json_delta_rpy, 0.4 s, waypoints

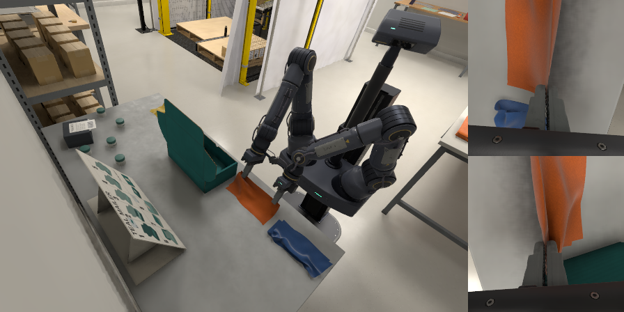R 434 -201 53, 41 0 -91, 91 0 41, 2. L 433 -18 54, 40 0 -92, -92 0 -40, 2. Base. Camera 1037 265 885, -53 -49 -69, -74 67 10

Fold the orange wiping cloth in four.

{"right": {"position": {"x": -23.3, "y": 0.4, "z": -20.5}, "rotation": {"roll": -0.2, "pitch": -6.3, "yaw": 0.0}, "grip": 0.00}, "left": {"position": {"x": -22.9, "y": 0.6, "z": -20.1}, "rotation": {"roll": -0.2, "pitch": -6.3, "yaw": 0.0}, "grip": 0.00}, "base": {"forward": 0.0, "left": 0.1, "turn_left": 0.0}}
